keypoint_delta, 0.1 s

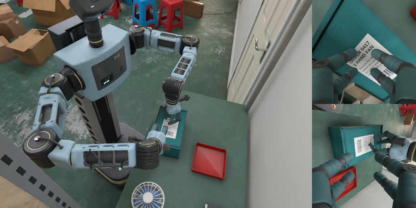R 22 669 405, 18 71 68, 18 -71 69, 33, tips 19 -25 131, 19 25 131, -19 25 131, -19 -25 131. L 83 782 579, 2 100 0, 44 -1 -90, 22, tips 19 19 131, 19 -19 131, -19 -19 131, -19 19 131. Base. Camera 911, 1 76 65, 100 -1 0

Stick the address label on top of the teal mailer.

R500501500498502497500496503t500500500i500500500m500500500r500500500 L495505483480500491521499508t500500500i500500500m500500499r500500500 B500500500
